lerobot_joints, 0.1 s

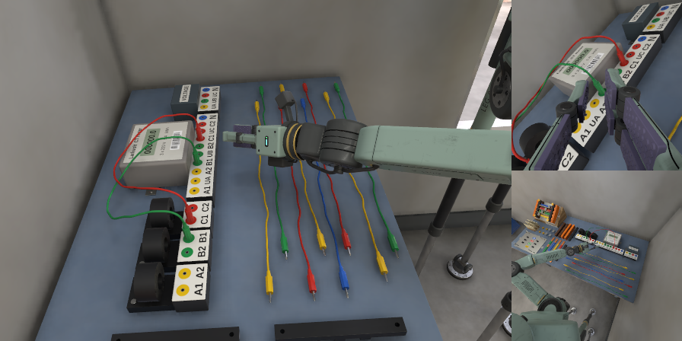R joints -58 111 100 124 34 0 71, 735 -218 150, 45 -83 -33, -85 -28 -45, 18. Torso joints 621. Base. Camera 924 365 617, -26 -69 -68, -91 41 -6
{"j1.pos": -58.5, "j2.pos": 111.0, "j3.pos": 99.6, "j4.pos": 124.0, "j5.pos": 34.3, "j6.pos": 0.2, "j7.pos": 71.3, "grip.pos": 15, "t1.pos": 620.6, "forward.pos": 0.0, "left.pos": 0.0, "turn_left.pos": 0.0}

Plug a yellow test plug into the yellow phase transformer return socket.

{"j1.pos": -60.6, "j2.pos": 110.7, "j3.pos": 94.6, "j4.pos": 115.8, "j5.pos": 36.3, "j6.pos": 22.9, "j7.pos": 74.9, "grip.pos": 15, "t1.pos": 620.6, "forward.pos": 0.0, "left.pos": 0.3, "turn_left.pos": 0.0}
